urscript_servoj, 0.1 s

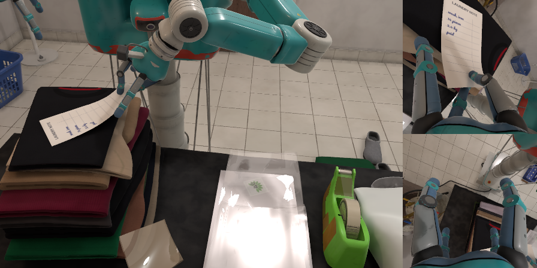R joints 105 67 -75 110 124 -106 0, 354 -243 1138, -22 -13 -97, 35 91 -20, 126, tips 0 -73 123, 72 0 123, 0 73 123, -73 0 123. L joints 66 43 -43 104 -90 72 -15, 467 47 1046, 9 -65 -76, 11 -75 65, 0, tips 0 6 125, 87 0 116, 0 -4 127, -91 0 112. Torso joints 445. Camera 1101 315 1462, -77 -12 -62, -16 99 0
servoj([1.8391, 1.1746, -1.3172, 1.9178, 2.1673, -1.8571, -0.0032]) # right
rq_move(0) # right
set_thumb([0.000, -0.073, 0.123]) # right
set_index([0.072, 0.000, 0.123]) # right
set_middle([0.000, 0.073, 0.123]) # right
set_ring([-0.073, 0.000, 0.123]) # right
servoj([1.1454, 0.7528, -0.7540, 1.8176, -1.5638, 1.2589, -0.2555]) # left
rq_move(255) # left
set_thumb([0.000, 0.006, 0.125]) # left
set_index([0.087, 0.000, 0.116]) # left
set_middle([0.000, -0.004, 0.127]) # left
set_ring([-0.091, 0.000, 0.112]) # left
set_torso([0.445])

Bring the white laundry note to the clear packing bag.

set_ring([-0.072, 0.000, 0.123]) # right
servoj([1.2051, 0.7599, -0.7250, 1.7729, -1.5076, 1.3052, -0.2635]) # left
set_thumb([0.000, -0.010, 0.115]) # left
set_middle([0.000, 0.021, 0.113]) # left
set_ring([-0.086, 0.000, 0.116]) # left
